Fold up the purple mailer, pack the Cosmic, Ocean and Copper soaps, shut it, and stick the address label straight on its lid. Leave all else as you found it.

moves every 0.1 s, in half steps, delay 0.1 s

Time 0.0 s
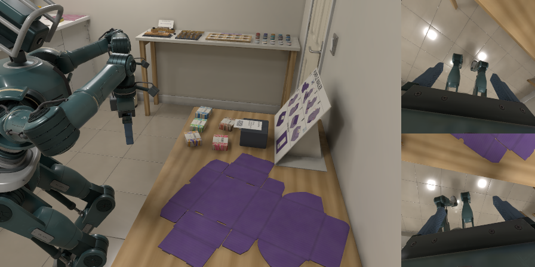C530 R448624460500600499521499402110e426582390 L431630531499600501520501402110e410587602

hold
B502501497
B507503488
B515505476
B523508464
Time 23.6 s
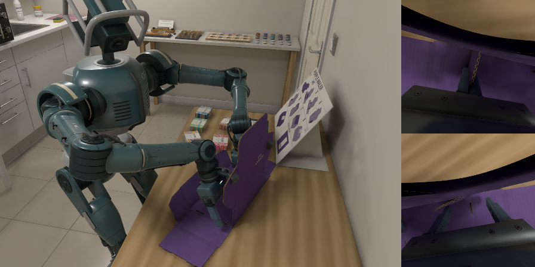C530 R523669417535591479449500414080e443599390 L546676467519598488447500415003e538612548

hold
hold
R502504498
R504506497
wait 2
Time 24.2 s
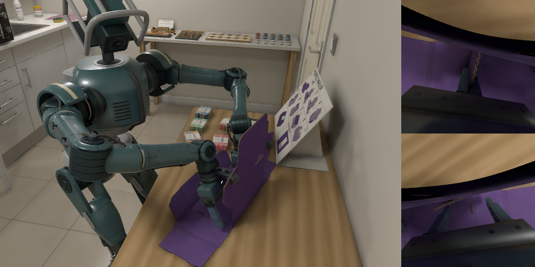C530 R523670417535591479449500414080e443599390 L546676467519598489447501415003e538611548

hold
R480502512502500502500
R457500521503500504500
R443498523503500506500
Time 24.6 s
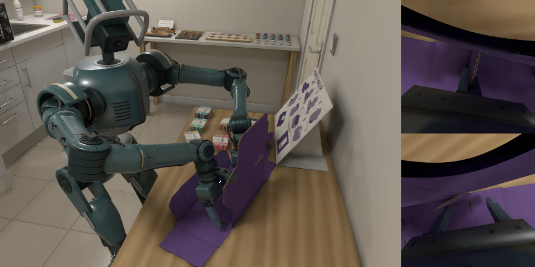C530 R518670419534592480449500414080e441599389 L546676467519598489447500415003e538611548

R440498515503500508500
R439500488501500508500
R441502456501500508500
R435504425501500508500
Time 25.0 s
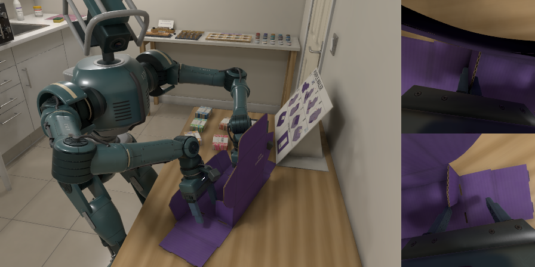C530 R506669418529594481449499414080e432597384 L546676467519598488447500415003e538612548

R429504410501502508500
R426504414499502508500e409496474
R430506433499500508500
R430506465499500508500
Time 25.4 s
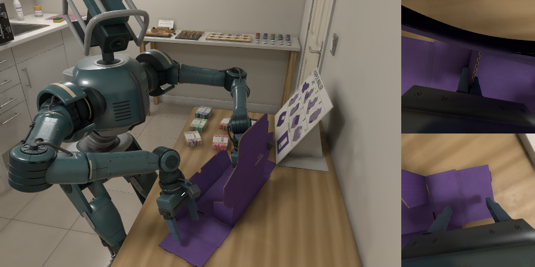C530 R490669401524595481449496414080e413597379 L546676467519598488447500415003e538611548

R426510495501500508500
R421510522501500508500
R421514538501500508500
R440514541503500506500
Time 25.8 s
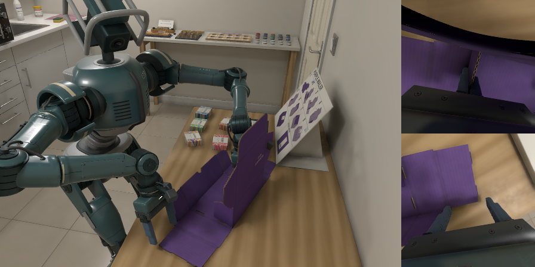C530 R473671405520596481449494414080e401599378 L546676467519598488447500415003e538611548

R471514539506500503500
R503516537508502499500
R526516536511500495500
R540510517507500495500e532496500
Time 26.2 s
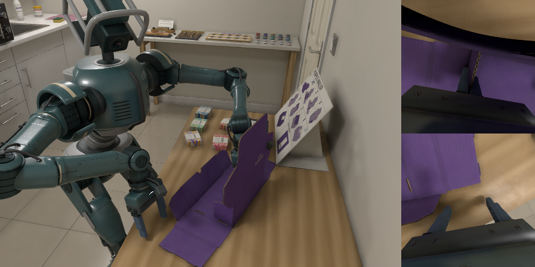C530 R472673413521597486449499414080e402601377 L546676467519598488447500415003e538611548

R545500498499500494500
R555484483492500487500
R563474480490500481500
R571470493490500481500
